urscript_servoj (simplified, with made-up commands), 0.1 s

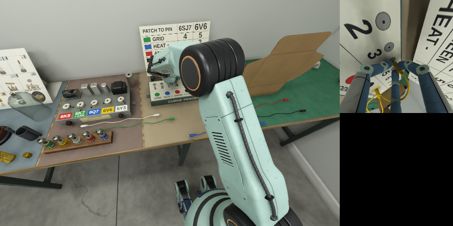R joints -17 38 80 -59 46 99, 654 56 77, 47 -46 -75, 57 -50 66, 13, tips 0 -19 147, 12 5 145, -11 3 144. Torso joints 205. Base. Head -10 56. Camera 46 198 621, 55 -10 -83, -17 -98 0
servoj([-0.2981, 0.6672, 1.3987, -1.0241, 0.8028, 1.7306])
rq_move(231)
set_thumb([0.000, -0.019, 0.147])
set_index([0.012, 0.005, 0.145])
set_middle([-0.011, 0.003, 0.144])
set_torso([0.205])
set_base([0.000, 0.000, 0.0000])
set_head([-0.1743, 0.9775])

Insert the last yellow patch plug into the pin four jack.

servoj([-0.2905, 0.6743, 1.3788, -0.9735, 0.8007, 1.6918])
rq_move(255)
set_index([0.001, 0.004, 0.140])
set_middle([0.000, 0.003, 0.139])
